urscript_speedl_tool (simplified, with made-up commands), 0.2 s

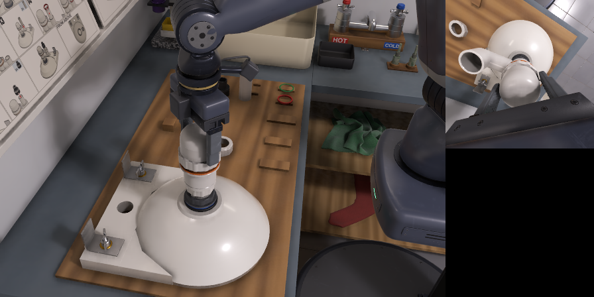R -32 494 589, 0 100 0, 55 1 -84, 77. Base. Camera 1494, 1 65 76, 100 -2 0

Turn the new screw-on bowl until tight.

speedl(in_tool([-0.002, 0.000, -0.001, 0.00, -0.01, -2.04]), a=5)
rq_move(77)
set_base([0.000, 0.000, 0.00])
